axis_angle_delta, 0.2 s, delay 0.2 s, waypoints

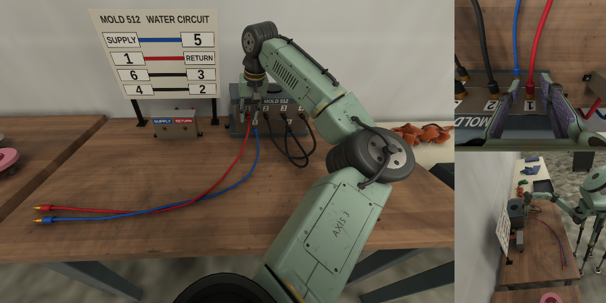R 791 -103 128, 23 0 -97, 0 100 0, 36. Base. Head -2 40. Camera 241 -3 416, 76 -3 -64, -4 -100 0

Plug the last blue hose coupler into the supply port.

position: -1.4 0.8 1.2; rotation: -0.28 -0.12 -0.95 0.6
base: 0.0 0.0 0.0
